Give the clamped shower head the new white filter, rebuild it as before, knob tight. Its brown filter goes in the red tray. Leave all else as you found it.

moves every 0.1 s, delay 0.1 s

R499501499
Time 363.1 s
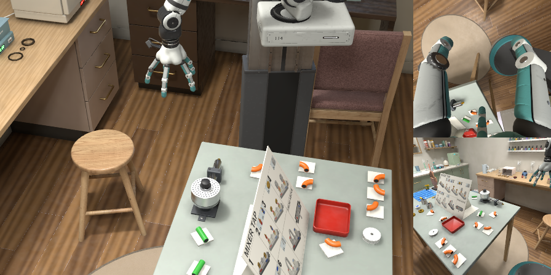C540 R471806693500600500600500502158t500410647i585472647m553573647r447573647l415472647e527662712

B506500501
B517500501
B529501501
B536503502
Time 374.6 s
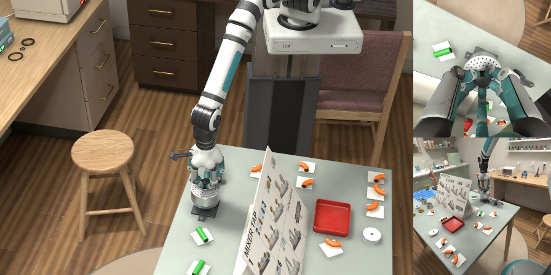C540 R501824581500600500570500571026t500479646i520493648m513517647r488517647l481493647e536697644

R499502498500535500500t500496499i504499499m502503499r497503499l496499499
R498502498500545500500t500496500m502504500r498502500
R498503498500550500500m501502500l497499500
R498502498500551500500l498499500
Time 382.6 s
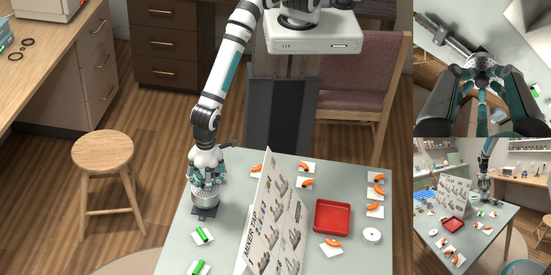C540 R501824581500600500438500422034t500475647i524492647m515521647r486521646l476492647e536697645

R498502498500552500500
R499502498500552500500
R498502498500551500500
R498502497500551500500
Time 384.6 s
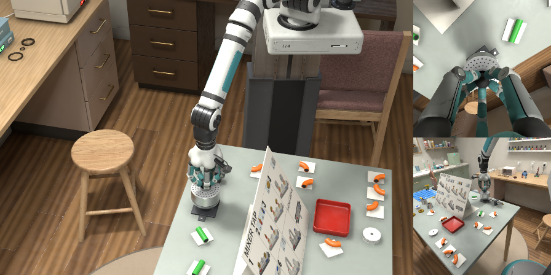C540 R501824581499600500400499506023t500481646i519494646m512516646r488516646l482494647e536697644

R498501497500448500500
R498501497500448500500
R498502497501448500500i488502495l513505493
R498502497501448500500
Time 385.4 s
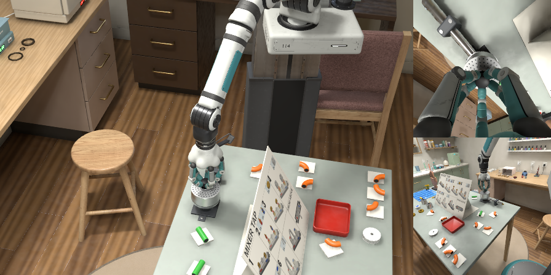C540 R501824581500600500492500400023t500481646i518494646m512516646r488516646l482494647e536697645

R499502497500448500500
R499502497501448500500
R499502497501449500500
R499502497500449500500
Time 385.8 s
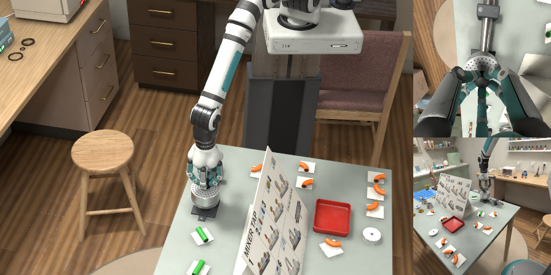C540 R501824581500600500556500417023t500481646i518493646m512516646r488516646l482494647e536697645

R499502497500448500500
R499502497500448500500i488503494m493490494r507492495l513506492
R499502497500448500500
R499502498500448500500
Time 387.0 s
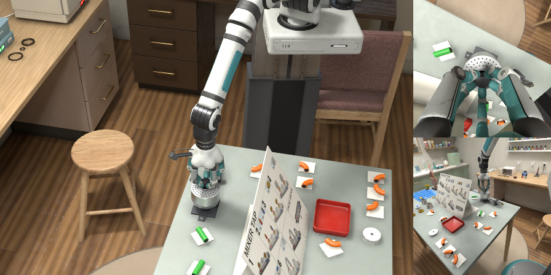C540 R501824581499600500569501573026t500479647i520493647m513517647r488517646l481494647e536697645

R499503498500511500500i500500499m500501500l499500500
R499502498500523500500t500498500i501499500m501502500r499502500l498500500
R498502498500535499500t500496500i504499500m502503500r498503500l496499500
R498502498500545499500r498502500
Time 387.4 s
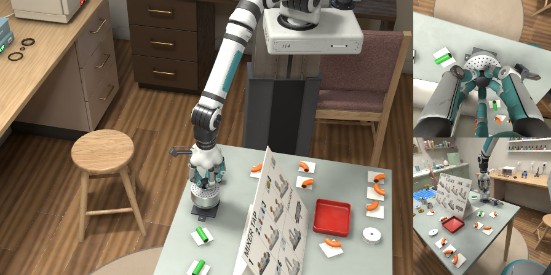C540 R501824581499600499583501555029t500478647i521492647m514518647r487518646l479494647e536697645

R498502498501551500500r499501500
R498502498501552500500l498499500
R498502497500552500500
R498502497500552500500
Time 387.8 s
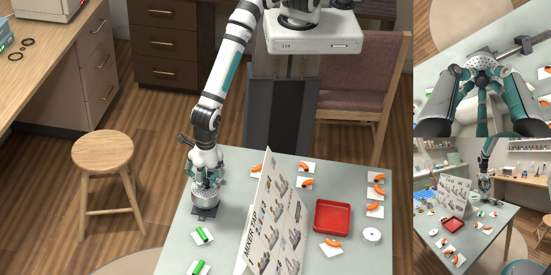C540 R501824581500600500597500475034t500475647i524492647m515520647r486520646l476493647e536697645

R498502498500552500500r499501501
R498502498500552500500
R498502498500552500500
R498502498500552500500i500501500
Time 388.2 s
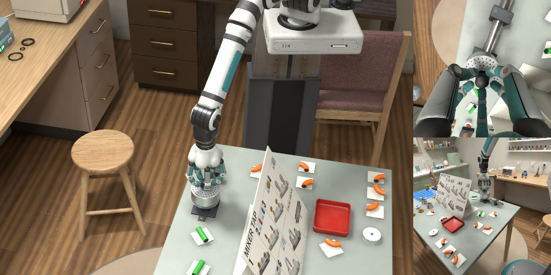C540 R501824581500600500560500420034t500475647i524492647m515520647r485520647l476492647e536697645

R499502498500552500500
R499502497500552500500
R498503497500552500500
R498503498500552499500
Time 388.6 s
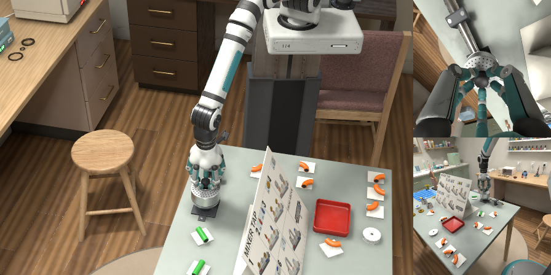C540 R501824581499600500477500403034t500475647i524492647m515520647r485521647l476492647e536697644

R498502498500552499500
R498502498500552500500
R498502498500551500500
R499502498500551500500
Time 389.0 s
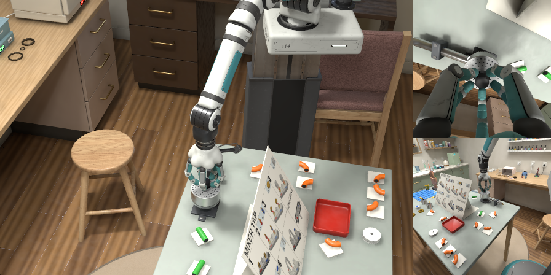C540 R501824581500600500416500446034t500475647i524492647m515520647r485521647l476492647e536697645

R498502498500552500500
R498502498500552500500
R498502498500552500500
R498502498500552500500t500501500i499500500m499499500r501498500l502500500
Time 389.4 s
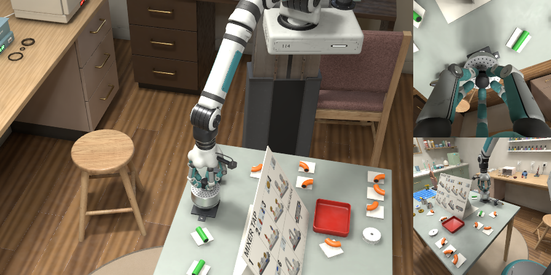C540 R501824581500600500402500520034t500475647i524492647m515520647r485521647l476492647e536697645

R499502497500546500500t500505500i495501500m497497500r503495500l505501500
R499502497500537500500i494501500m496496500r504495500l506502500
R498502498500524500500t500505500i494502500m496496500r504495500l506502500
R498502498500511500500t500505499i494502499m497495499r501498499l506502499
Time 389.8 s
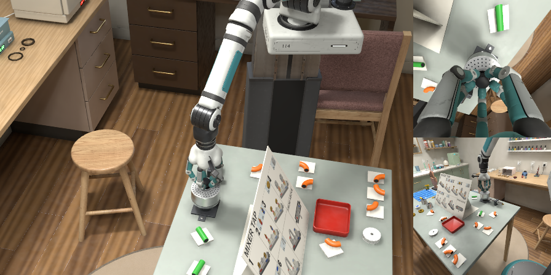C540 R501824581500600500427500568026t500479647i520493647m513517647r488517648l480494648e536697645

Rt500502499i497501499m499498499r502497498l503501499
Rt500505498i493503496m496495497r505493496l507502496
Rt500507496i489504494m493491494r508488493l512503493
Rt500509495i487505492m491489492r508487492l514504492
R498502498i488504493m492490493r507488493l512504493
R498502498500491500500t500507496i489504494m493491494r506489494l511504494
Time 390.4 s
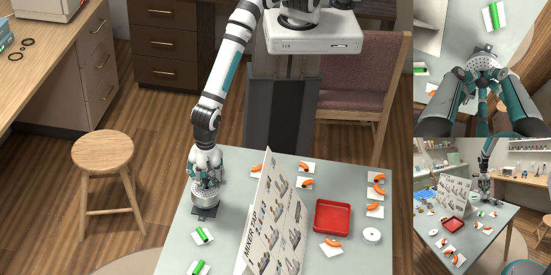C540 R501824581500600500428500570023t500481646i518494647m512516646r489516647l482494647e536697645

R498501498500478500500t500507497m493492495
R498501498500465500500t500506497i490503495m494492496l510503495
R498501498501455500500r507491495
R499501498501450500500m495492496l510504495
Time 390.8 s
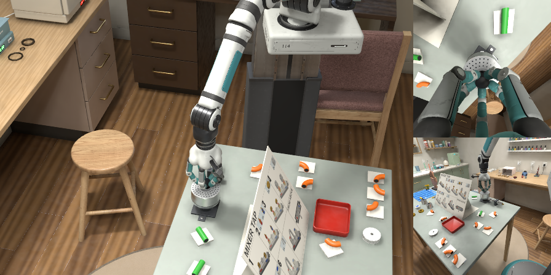C540 R501824581500600499411500546023t500481646i518494647m511516646r488515647l482494647e536697645

R499501498500448500500i490502495
R498501498500448500500
R498501497501448500500m496492495
R498501497501448500500
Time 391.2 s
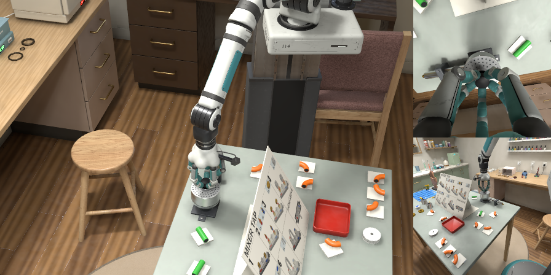C540 R501824581499600500407499463023t500481646i518494647m511516647r489516647l482494647e536697645

R498501497500448500500
R499501498500448500500
R499501498500449500500
R499501497501449500500
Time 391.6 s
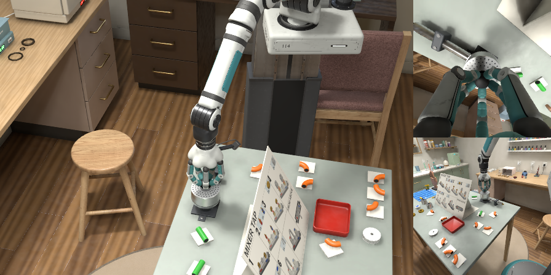C540 R501824581499600500459499409023t500481646i518494647m511516646r489516647l482494647e536696645

R498501497501448500500
R499501497500448500500
R499501498500448500500
R498501498501448500500
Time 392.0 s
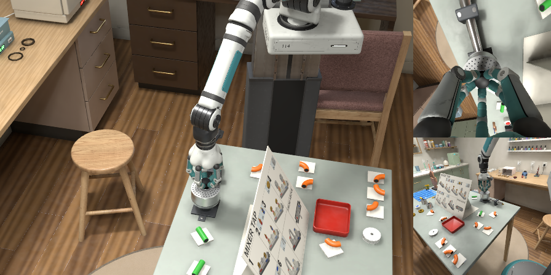C540 R501824581499600499533500406023t500480646i518493647m511516646r489515647l482494647e536697645

R499501498501448500500
R499501498500448500500
R499501498500448499500
R499501498500448500500i491502495m496493497r506492495l510505494
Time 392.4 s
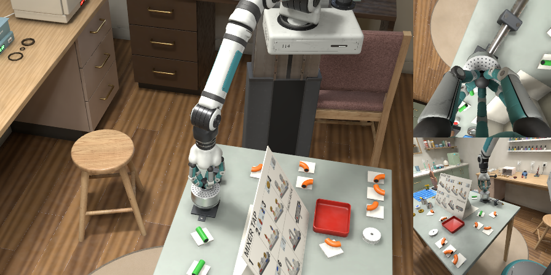C540 R501824581499600500590500456023t500480646i518493647m511516646r489515647l482494647e536697645

R498502498500448500500
R498502498501448500500
R498503498501449500500
R499502497500455500500l510503495
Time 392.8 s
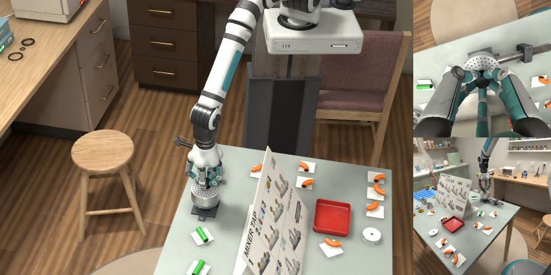C540 R501823581500600500595500531023t500480646i519493646m512515647r490516647l482495647e536697645

R499501498500463500500
R498499498500477500500
R498498498500490500500
R498499498i490504495m494494496r504491495l510503495
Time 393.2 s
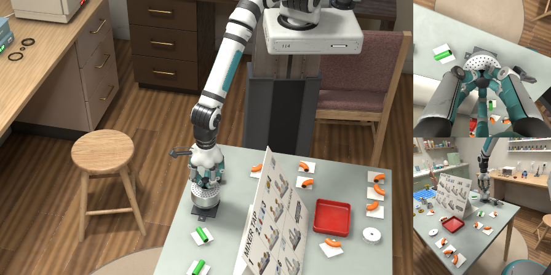C540 R501823581500600500573501569023t500480646i519493646m513515647r490516647l482494647e536696645

hold
hold
R499495498501504500500
R500487500500508500500
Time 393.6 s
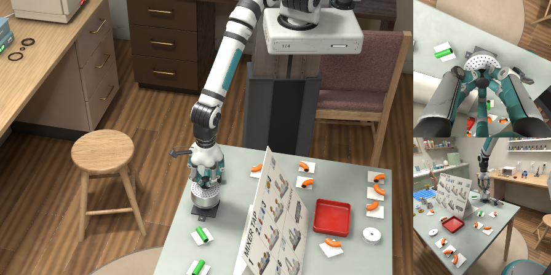C540 R501822581500600500571500570023t500481646i519494646m512516646r489516647l482494647e537695645

R504483509500511500500
R508485520500513499500
R514494532500514499500
R519503541501515500500
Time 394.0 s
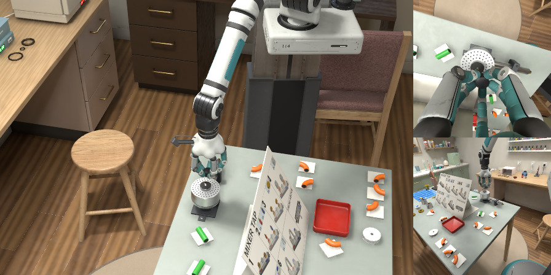C540 R504815588500600499582501557023t500480646i519494646m512516646r489516647l482494647e539684651

R522509546501514500500
R522511547501514500500
R522512548500514500500
R522512547500514499500
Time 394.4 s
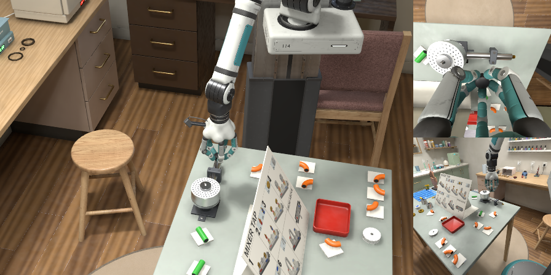C540 R514818608499600500593501538023t500481646i519494646m512516646r489516647l482494647e542675658

R522514547501514499500
R521518545501514500500
R518527540501514500500
R515536534501514499500
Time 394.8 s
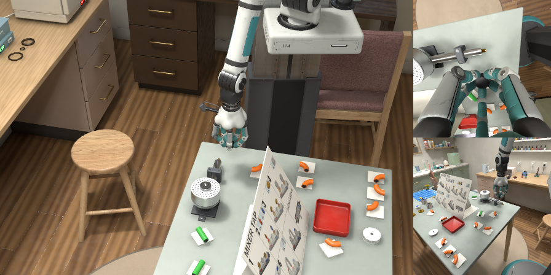C540 R522823627499600500598501520023t500481646i519494646m512516646r489516647l482494647e543671661

R510545522501512499500
R504549511500509500500
R501542503500505500500
R499531500
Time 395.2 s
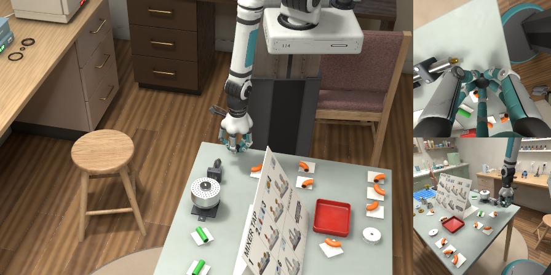C540 R527843638500600500600500501023t500481646i519494646m512516646r489516647l482494647e535684653

R498520499
R499514500t500505498i493502497m496495497r503494497l507502497
R498508499t500502499i497501499m499498499r501498499l503501499
Rt500499500i501500500m500501500r500501500l499500500
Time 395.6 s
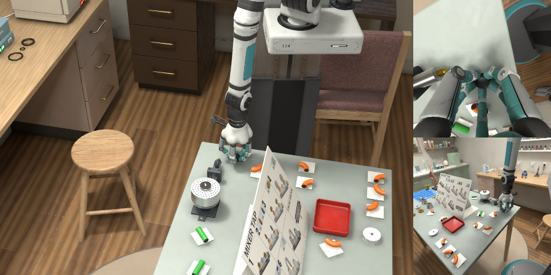C540 R528850638500600500600500501023t500480646i519493647m512516646r489516647l482494647e534690650

hold
Rt500499500i501500500m500501500r499500500
Rt500499500i501500500m501501500r499500500l499500500
Rt500497500i503499500m502502500r498502500l497499500
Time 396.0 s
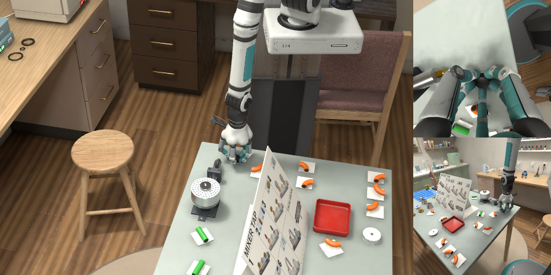C540 R527850638500600500600500501027t500479646i520493647m513518647r488517647l480493647e534690650

Rt500496499i503499499m502503499r497504499l496499499
Rt500497500i503499500m502502500
Rm501502500r498502500
hold
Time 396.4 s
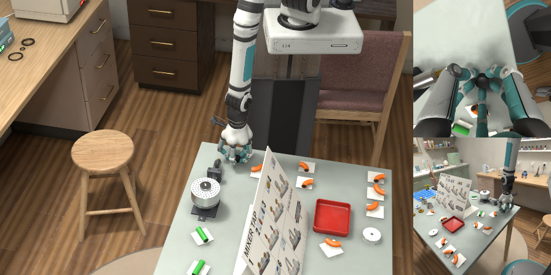C540 R527850638500600500600500501035t500475646i523492647m515520647r485521647l476492646e534690650

hold
hold
hold
R498502500
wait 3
R499496499t500497500i504499500m502503500r499502500l497499501
R499490499
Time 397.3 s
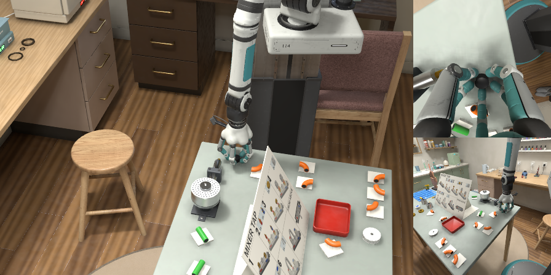C540 R527850638500600500600500501035t500475646i524492647m515521647r485521647l476492646e534689651

R498480499500501500500t500497500i503499500m502502500l497499500
R498471499
R497461496t500496500i503499500m502503500r498503500l496499500
R494456489
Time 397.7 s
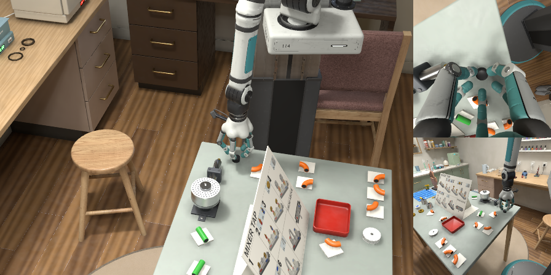C540 R527839638500600500600500500041t500472646i527491647m517523647r484523647l473491646e538678657

R488461477
R482470466
R478481457
R476489452
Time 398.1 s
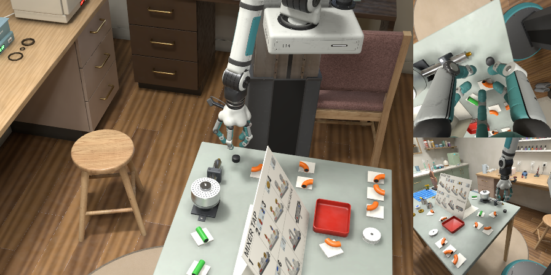C540 R522823627500600500600500500047t500468646i530490647m518526647r482525647l470490647e543671661

R475494450
R475494450
R475495450
R475495450
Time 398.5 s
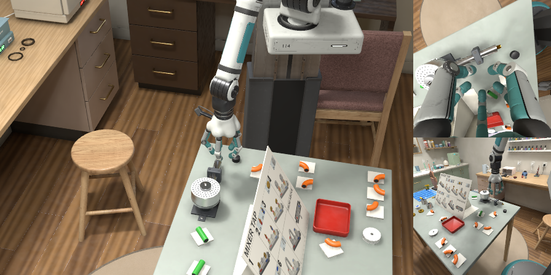C540 R512819607500600500600500500047t500468646i530490647m518526647r482525647l470490647e540679655

R475496450
R476498453
R480504461
R486512471
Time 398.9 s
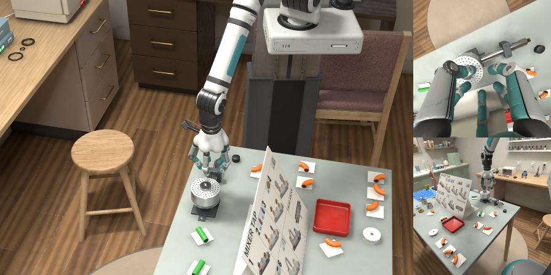C540 R503817587500600501600500500047t500468646i530490647m518526647r482525647l470490647e537690648

R492521484
R496526493499501500500t500501500i498501500m499498500r501498500l502501500
R498523497t500505500i495502500m497496500r503495500l505502500
R498517498
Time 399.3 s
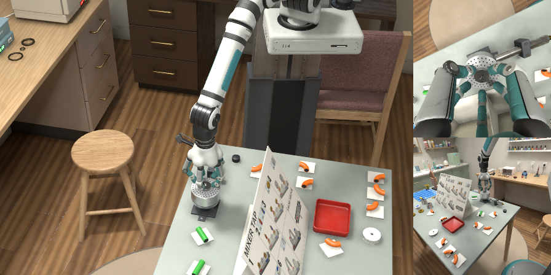C540 R501825582500600500600500499046t500469646i529491647m518525647r482525647l471491647e535698644

R498510498t500505500i495502500m497496500r503495500l506501500
R498504498500499500500t500505500i495502500m497496500r504495500l506501500
R498502498500498500500t500505500i495501500m497496500r504495500l506501500
Rt500505500i495501500m497496500r504495500l506502500
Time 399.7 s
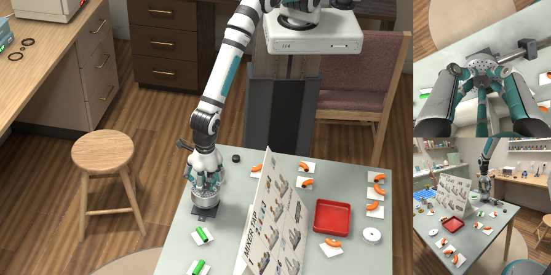C540 R501828582500600500600500500035t500474646i524493647m515521647r485520647l476492647e535700644

Rt500501500i498500499m499499499r502498499l502501499
Rt500503498i493502497m496495497r504494496l507503496
Rt500506496i489503494m493491494r507490493l511504493
Rt500509495i486504493m492489493r509488492l514505492
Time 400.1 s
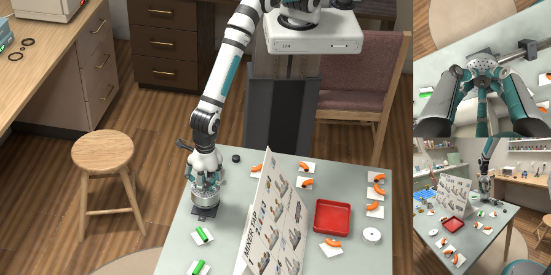C540 R501828581500600499600500501031t500477647i522493647m514520647r487518647l478492647e535700644

Rt500508496i487504493l513505493
hold
Rm492490495
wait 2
R498495498
R498487498
